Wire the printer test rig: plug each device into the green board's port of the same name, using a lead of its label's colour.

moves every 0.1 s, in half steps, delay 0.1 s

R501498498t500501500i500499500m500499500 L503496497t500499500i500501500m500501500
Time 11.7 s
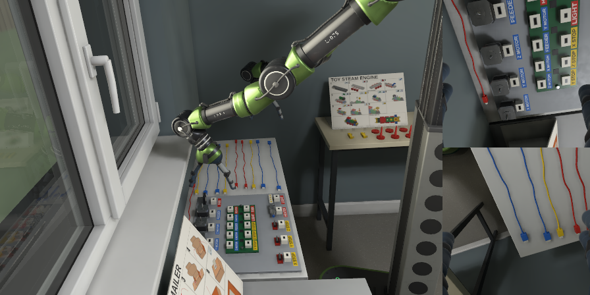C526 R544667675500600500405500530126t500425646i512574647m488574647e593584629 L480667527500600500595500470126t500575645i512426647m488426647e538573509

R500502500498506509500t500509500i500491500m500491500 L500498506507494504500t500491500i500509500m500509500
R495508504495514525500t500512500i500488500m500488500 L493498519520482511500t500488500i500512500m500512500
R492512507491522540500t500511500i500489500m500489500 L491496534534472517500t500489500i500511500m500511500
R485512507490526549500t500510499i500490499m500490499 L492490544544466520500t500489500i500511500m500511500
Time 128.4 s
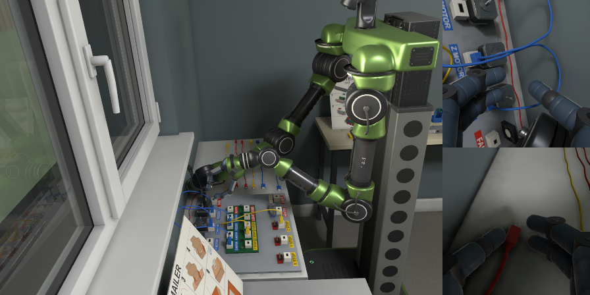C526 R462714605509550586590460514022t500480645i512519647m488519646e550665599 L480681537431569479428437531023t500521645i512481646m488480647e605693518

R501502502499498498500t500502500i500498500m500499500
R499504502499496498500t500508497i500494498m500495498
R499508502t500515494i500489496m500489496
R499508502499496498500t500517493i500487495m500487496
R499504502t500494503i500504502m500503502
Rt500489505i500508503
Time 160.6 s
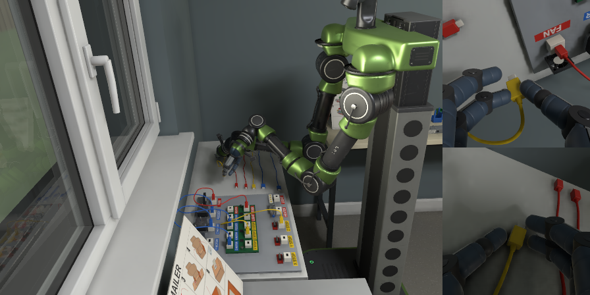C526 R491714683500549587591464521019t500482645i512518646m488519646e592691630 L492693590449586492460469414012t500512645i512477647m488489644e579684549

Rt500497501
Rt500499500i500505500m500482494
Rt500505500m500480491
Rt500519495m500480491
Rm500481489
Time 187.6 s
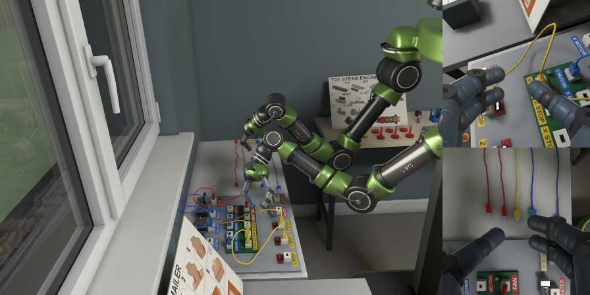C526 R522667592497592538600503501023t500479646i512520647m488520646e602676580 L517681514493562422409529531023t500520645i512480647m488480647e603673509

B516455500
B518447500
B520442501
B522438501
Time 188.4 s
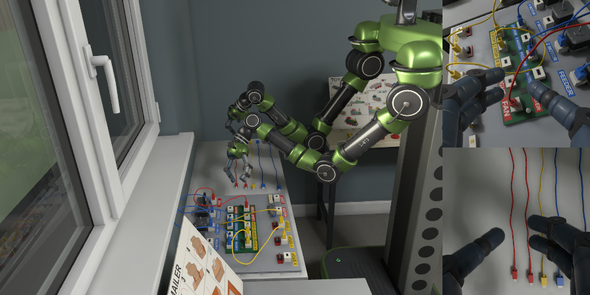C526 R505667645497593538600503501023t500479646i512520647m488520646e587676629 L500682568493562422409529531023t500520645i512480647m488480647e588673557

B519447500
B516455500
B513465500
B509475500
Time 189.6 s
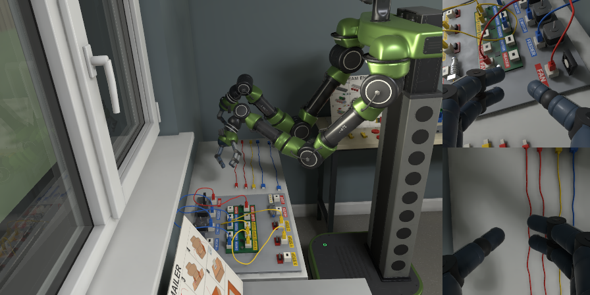C526 R499667665497593538600503501023t500479646i512520647m488520646e580676652 L494681587493562422409529531023t500520645i512480647m488480647e581673581

hold
hold
hold
hold
R507494515506494500500 L505520517494502500500
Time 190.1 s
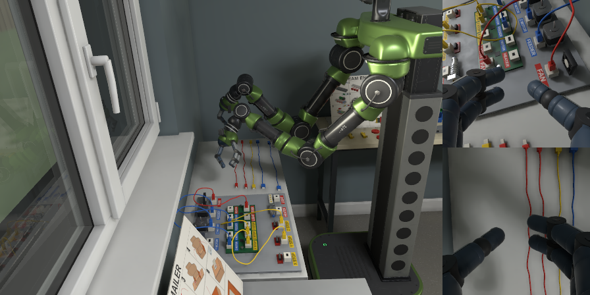C526 R499667665497592538600503501023t500479646i512520647m488520646e580676652 L494681587493562422409529531023t500520645i512480647m488480647e581673581

R512490532513488500500 L511540536487506500500
R515486550522480496500 L519560570482512497500
R516488560527476492500 L526564594480516496500
R514496561531472486500 L530564614481518493500
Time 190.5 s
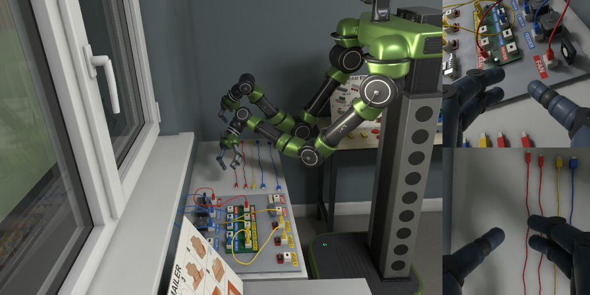C526 R501665672495589546599501510023t500479646i512520647m488520646e582677654 L496689596490555417411533533023t500520645i512480647m488480647e583673584

R513510557535472483500 L530566614484516488500
R511524543534472481500 L524572589491512490500
R509534529532476482500 L517578556496508493500
R508540514526482484500 L511574524
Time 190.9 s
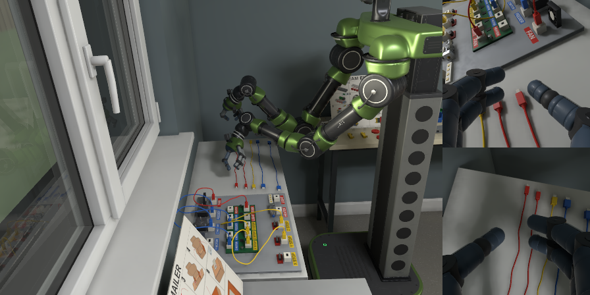C526 R502668681494579561596488525023t500479646i512520647m488520646e586680655 L500701612487549414416540536023t500520645i512480647m488480647e584668593

R508540506523486487500 L506564507501502498500
R506528500 L504540501
L502520499
hold
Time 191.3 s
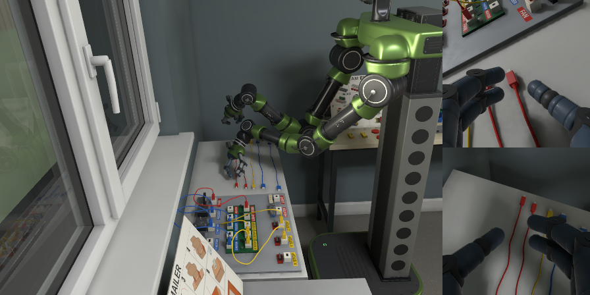C526 R503673682495573568594479529023t500479646i512520647m488520646e590682655 L500709613487550414417541537023t500520645i512480647m488480647e584668593

hold
hold
L504502484i500501500m500501500
L505506469t500495498i500505498m500505498
L508512456t500498500i500503500m500502500
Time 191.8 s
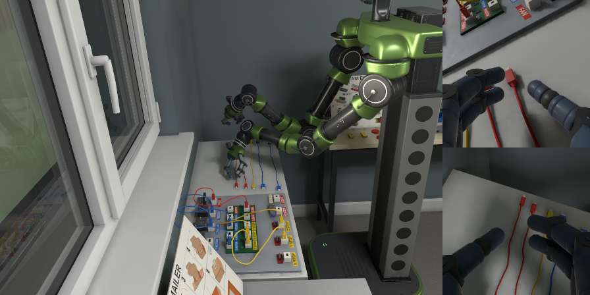C526 R503674682495573568594479529023t500479646i512520647m488520646e590682655 L500710612486550414417541537023t500520645i512480647m488481647e585669592

L507516452t500493498i500506498m500505498
L504520459t500488495i500510497m500509497
L504522472t500501501i500499501m500499501
R502500499 L504520484
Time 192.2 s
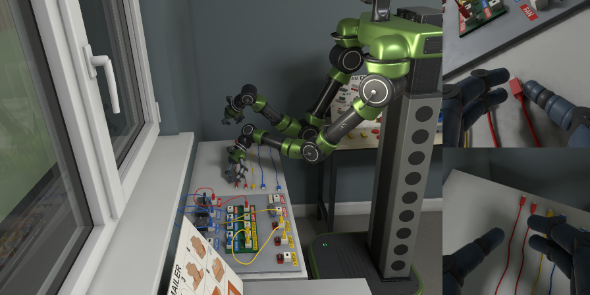C526 R503674682495573568594479529023t500479646i512520647m488520646e590682655 L501713605487550414417541537006t500511642i512488645m488488644e587673587

L502516491i500494502
Lt500504501
Lm500499500
Lt500504501
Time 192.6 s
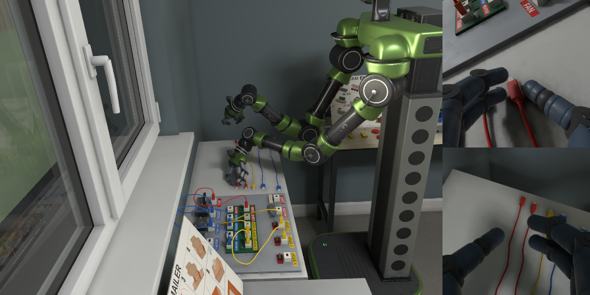C526 R503674682495573568594479529023t500479646i512520647m488520646e590682655 L501715604486550414417541537016t500516645i512483647m488483647e587674587

L503504497
Lt500505502
Lt500506502
Lt500502501i500494500m500519492
Lt500492500m500520491
Lt500482495m500520491
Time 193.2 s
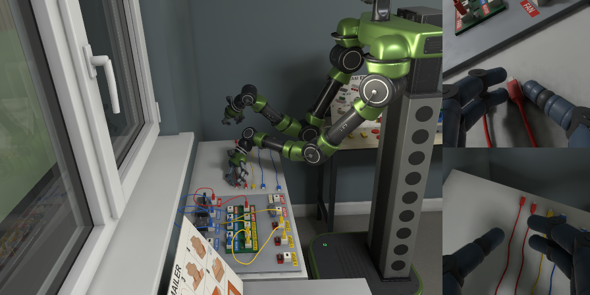C526 R503674682495573568594479529023t500479646i512520647m488520646e590682655 L501715604486550414416540537012t500515645i512479647m488493643e587674587

Lt500482495m500519489
Lm500519489
Lt500487495m500521488
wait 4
Lt500483493m500520489
Lt500482492
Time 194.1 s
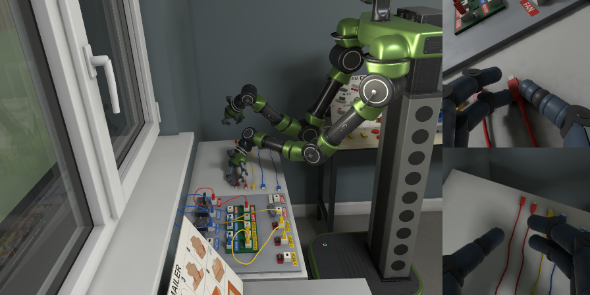C526 R503674682495573568594479529023t500479646i512520647m488520646e590682655 L501715604486550414417541537011t500511645i512477647m488491644e587674587

hold
Lm500521488
Lt500484492m500522488
hold
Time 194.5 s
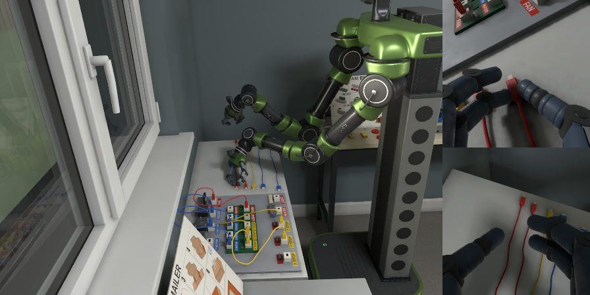C526 R503674682495573568594479529023t500479646i512520647m488520646e590682655 L501715604486550414417541537010t500510645i512477647m488489644e587674587

hold
hold
hold
L502484493507496504500
L502468487516490510500
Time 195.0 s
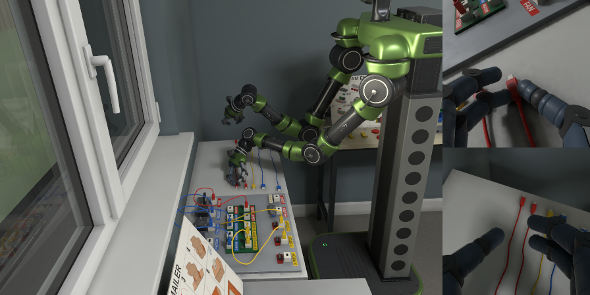C526 R503674682495573568594479529023t500479646i512520647m488520646e590682655 L501715604487550415416540537010t500510645i512477647m488489644e587674587

L504458480527480519500
L507462473537472526500
R502510499504498499500 L510468470545466532500
R501524502505496496500 L511474467550462535500
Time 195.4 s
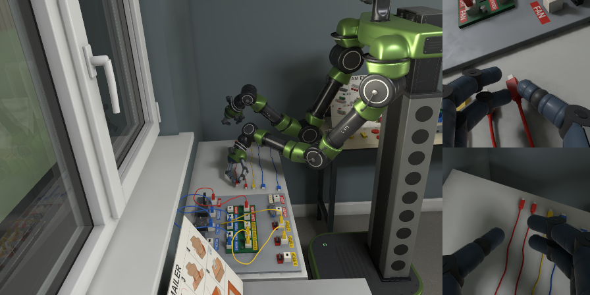C526 R503674682495573569593479529023t500479646i512520647m488520646e591682655 L502709601490564424408523531010t500510645i512477647m488489644e590677582

R500538506507496494500 L510476470551460537500
R497546511505494494500 L510478472551460537500
R499558517507494494500 L510476476551460539500
R499566517508492491500 L510474478551460539500
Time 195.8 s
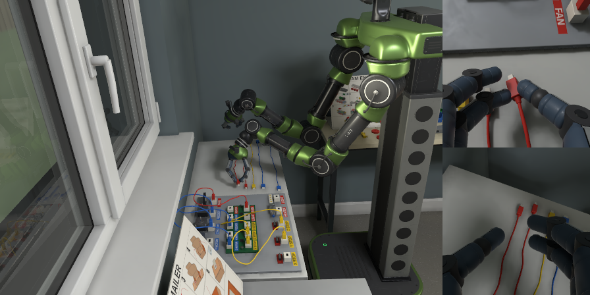C526 R502683684496570571592474531023t500479646i512520647m488520646e594684656 L504705597489584446401492509010t500510645i512477647m488489644e594682575

R501566510516490491500 L509470483549458539500
R503560503522490491500 L508470485549458538500
R505554494529490491500 L506468492547456538500
R505548488531490493500 L505466496545454539500
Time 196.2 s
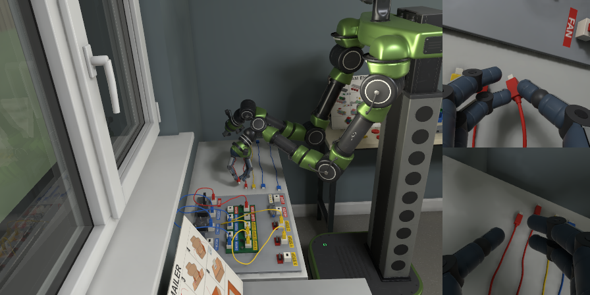C526 R503693685495561579588465532023t500479646i512520647m488520646e599686655 L504701595480592468406472480009t500510645i512477647m488489644e598685570

R505550488527492494500 L505468503543450537500
R505552488522492498500 L503470510543448537500
R504554493516496497500 L503474516540448536500
R502550493510496499500 L501476518540448536500
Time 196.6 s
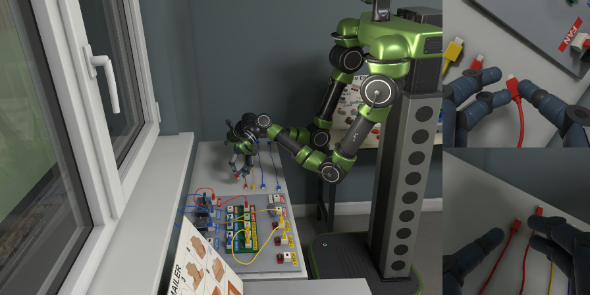C526 R503701683494551586586459530023t500479646i512520647m488520646e604688654 L504696597467593482424463447009t500510645i512477647m488489644e600686569

R503544495 L499478519538448535500
R504538499 L499480517537450533500
R502532499 L498482515532458530500
R502526499 L499486511526466525500
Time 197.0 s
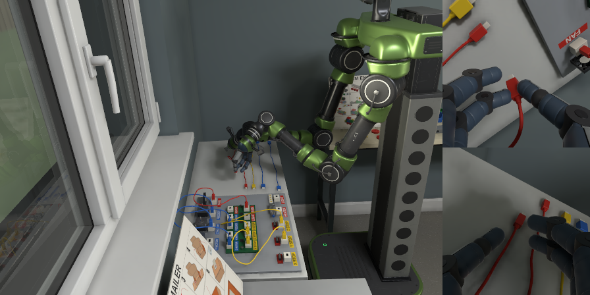C526 R503707683493549587586459530023t500479646i512520647m488520646e606689654 L504693600455589490445464424009t500510645i512477647m488489644e601686570

R502518499 L500490506517478516500
hold
hold
hold
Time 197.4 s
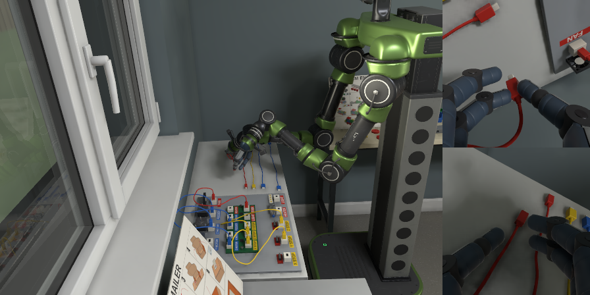C526 R503709683493550587586459531023t500479646i512520647m488520646e606689654 L503692601450586492456466417009t500510645i512477647m488489644e601686571

hold
R502502514500504500500t500502500i500498500m500498500
R503506530500508500500t500506498i500496499m500496499
R502510549500512500500t500502500i500498500m500498500
R505514557500514500500t500507497i500494498m500495498 L502498499501500502500
